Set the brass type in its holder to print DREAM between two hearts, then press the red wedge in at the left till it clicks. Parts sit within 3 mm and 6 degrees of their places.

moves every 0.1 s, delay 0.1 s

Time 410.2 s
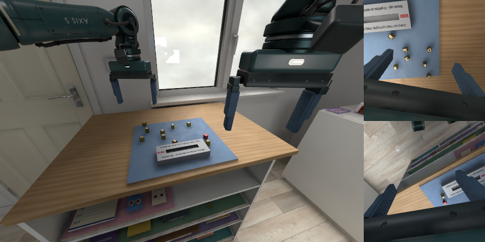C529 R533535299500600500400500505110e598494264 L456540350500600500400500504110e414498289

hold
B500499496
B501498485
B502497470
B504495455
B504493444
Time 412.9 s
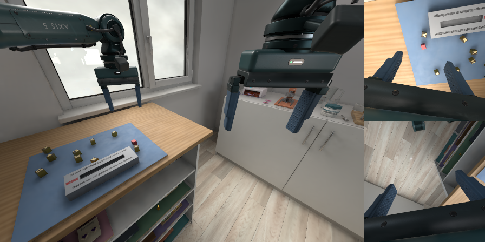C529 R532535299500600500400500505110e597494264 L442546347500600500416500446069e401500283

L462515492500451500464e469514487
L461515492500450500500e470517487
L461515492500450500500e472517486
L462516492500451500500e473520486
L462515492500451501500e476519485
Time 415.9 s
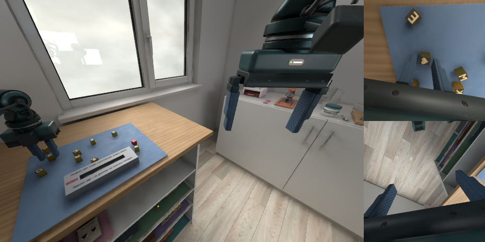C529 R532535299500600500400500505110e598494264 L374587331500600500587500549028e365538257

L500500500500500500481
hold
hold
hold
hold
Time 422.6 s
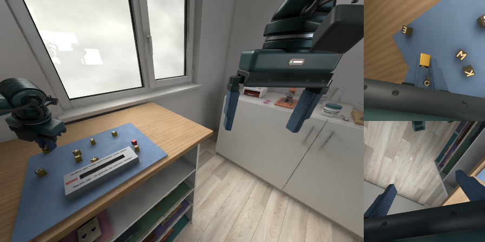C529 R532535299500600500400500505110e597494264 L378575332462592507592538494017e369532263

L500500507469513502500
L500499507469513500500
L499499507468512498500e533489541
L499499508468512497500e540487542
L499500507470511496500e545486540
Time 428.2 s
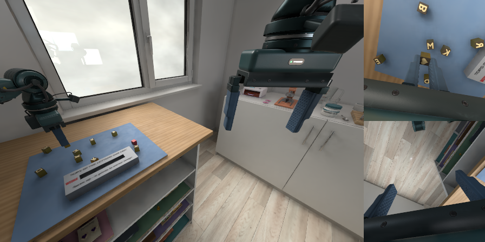C529 R532535299500600500400500505110e597494264 L395574334496600504578505437017e369530264

L556502491503505502500
L557503491503504503500
L556503491502504503500
L555503491502505502500
L551502491502505502500e520482521
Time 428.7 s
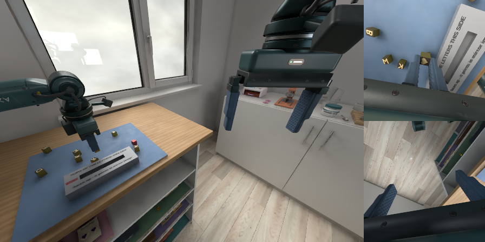C529 R532535299500600500400500505110e597494264 L427576329490599510571514431017e376524273

L545502493502504502500e521482520
L533501495502502501500
L521501496501501501500
L509500499500501500500
L503500500
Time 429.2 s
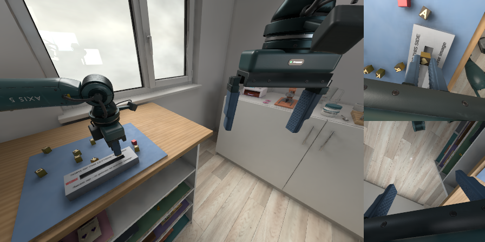C529 R532535299500600500400500505110e597494264 L440576328488599512568517429017e384518281

hold
hold
L500505501
L500509501
L500510500
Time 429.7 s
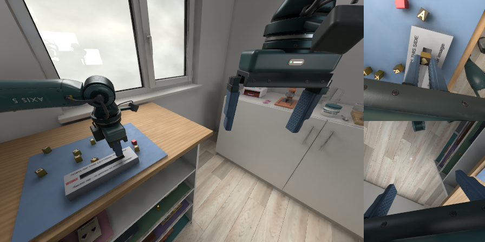C529 R532535299500600500400500505110e598494264 L440578328488599512568517429017e384519281

L501508499
L501505499
L502502498
L501502499498499497500
L501503499494500494500
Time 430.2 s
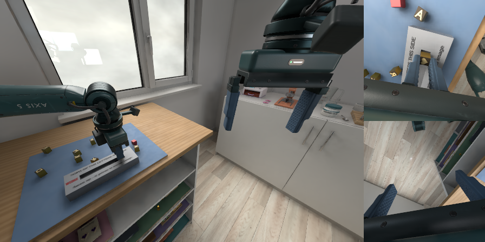C529 R533535299500600500400500505110e598494264 L440581328489599511569516429017e383520281

L500505501491500492500
L500506502491500492500
L501505502494500494500
L501503502
L501501502
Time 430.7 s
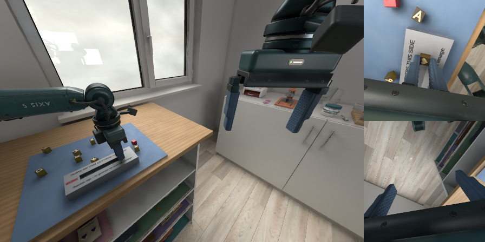C529 R533535299500600500400500505110e598494264 L440583328500600500570499428017e382524282

hold
hold
L500501500
L500501500500500500511
hold
hold
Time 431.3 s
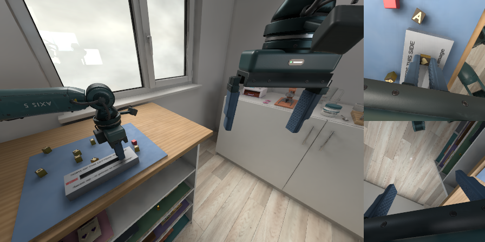C529 R532535299500600500400500505110e598494264 L441583329500600500570500428026e382524282

hold
hold
hold
L500492500
L497485500500501500500
L484483497500508500500
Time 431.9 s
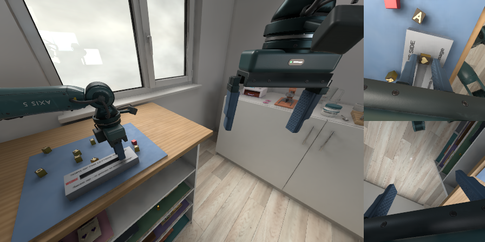C529 R532535299500600500400500505110e597494264 L439579328500600500568500427028e382523281

L469486493500517501500e482503478
L454493490500525501500e475512470
L445501488500530501500e472520464
L440505487500532500500
L440506487500532501500
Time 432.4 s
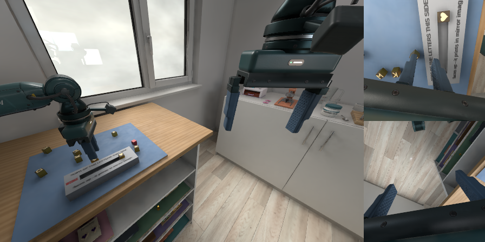C529 R533535299500600500400500505110e598494264 L416577323501600500530500405028e369531265

L440505488500532501500
L441505488499532501500
L444505488499530501500
L450505489500526501500
L463503492500520501500
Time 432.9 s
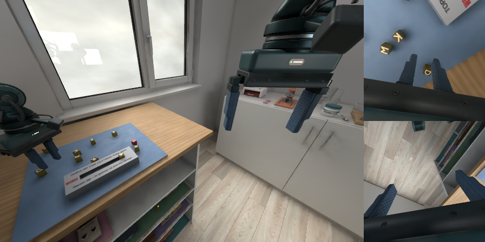C529 R532535299500600500400500505110e598494264 L386580316501600500475500403028e363544248

L477502495500513501500
L489501498500506501500
L496500500500502501500
hold
hold
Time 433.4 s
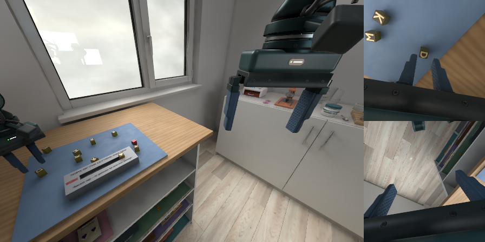C529 R532535299500600500400500505110e598494264 L380581315500600500463500407028e362546245

L501507501
L501513502
L500514501
L500511500
L500508500
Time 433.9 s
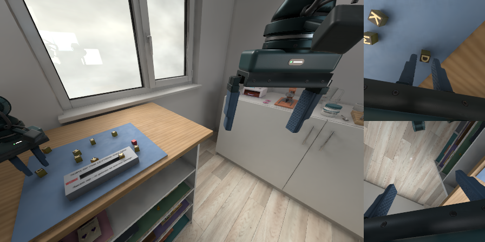C529 R532535299500600500400500505110e598494264 L380586315500600500463500407028e362547244

L500505500
hold
hold
L500500501500500500481
hold
hold
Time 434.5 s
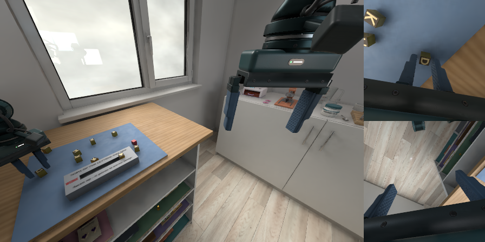C529 R532535299500600500400500505110e598494264 L380587315500600500463500407023e362547244

hold
hold
hold
L500492499500500500491
L501482500
L507471501500496500500
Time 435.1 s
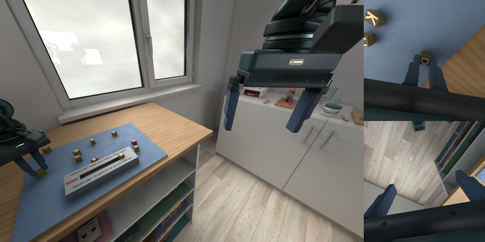C529 R532535299500600500400500505110e598494264 L380585315500600500463500407017e362546245

L516466502501491501500
L534476506502481502500
L551491509504471502500e506481521
L559500510505466502500e508477524
L560502509506465501500e512474528
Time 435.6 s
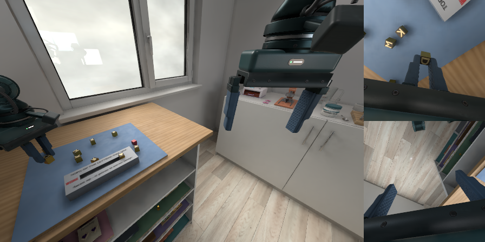C529 R532535299500600500400500505110e598494264 L397574318496600504496504400017e365537255

L560503510506465500500
L560503510506465499500
L556503509506468499500
L550503508506472499500
L538502506505479499500
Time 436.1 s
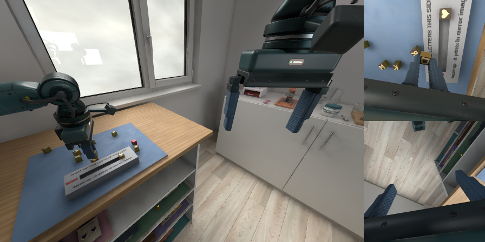C529 R532535299500600500400500505110e597494264 L430575324489599510558515420017e376524274

L524502504503486499500
L511501502502493499500e507493506
hold
hold
L500500500
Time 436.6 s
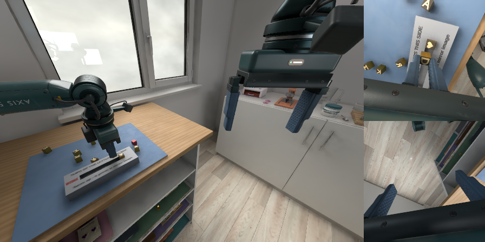C529 R532535299500600500400500505110e598494264 L436576325488599512568517429017e380521278

L501501500
L502505499
L503510499
L502511499
L501508499
